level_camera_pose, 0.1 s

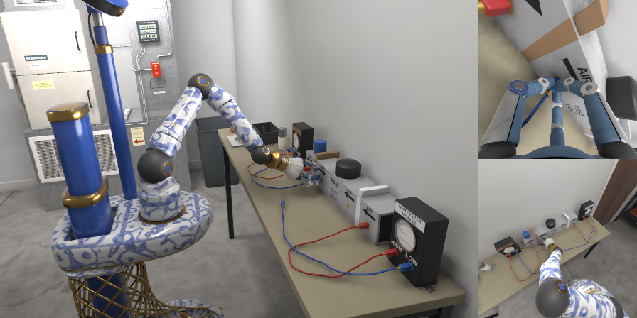R 272 555 1193, 85 50 17, 41 -43 -80, 4, tips 0 -13 145, 3 1 140, -12 7 145. Base. Camera 610, -2 36 93, 100 5 0
R568639548585550517541457420004t500500500i500500500m500500500 B500500500

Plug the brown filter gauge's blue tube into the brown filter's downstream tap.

R570639549585549517541456420005t500513493i490494493m517490490
